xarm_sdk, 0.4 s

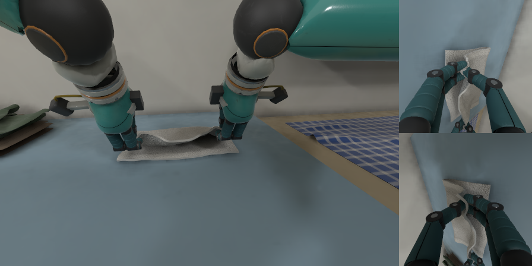R 561 -124 830, 63 -1 -78, -78 1 -63, 0, tips 0 -5 146, 12 4 147, -12 5 147. L 555 71 826, 63 -2 -78, 78 0 63, 0, tips 0 2 146, 12 -5 147, -12 -6 147. Base. Head -8 23. Camera 192 -14 981, 91 -14 -39, -15 -99 0
right.set_servo_cartesian([561.0, -123.6, 829.7, -141.0, -0.3, -90.6])
right.set_gripper_position(0)
right.move_thumb(0.0, -5.3, 145.6)
right.move_index(11.5, 4.5, 147.1)
right.move_middle(-11.5, 4.7, 147.1)
left.set_servo_cartesian([554.7, 71.1, 825.6, 141.0, 0.9, 89.4])
left.set_gripper_position(0)
left.move_thumb(0.0, 2.0, 145.7)
left.move_index(11.5, -5.0, 147.2)
left.move_middle(-11.5, -5.8, 147.0)
base.move(0.0, 0.0, 0.0)
head.move(-8.5, 22.8)

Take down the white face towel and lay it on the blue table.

right.set_servo_cartesian([556.0, -123.0, 819.4, -141.9, -0.1, -90.6])
right.move_thumb(0.0, 23.8, 126.8)
right.move_index(11.5, -19.4, 133.1)
right.move_middle(-11.5, -19.3, 133.0)
left.set_servo_cartesian([548.8, 71.6, 814.6, 141.9, 0.8, 89.5])
left.move_thumb(0.0, -27.3, 125.4)
left.move_index(11.5, 19.5, 133.1)
left.move_middle(-11.5, 18.1, 133.8)
base.move(0.0, 0.1, 0.0)
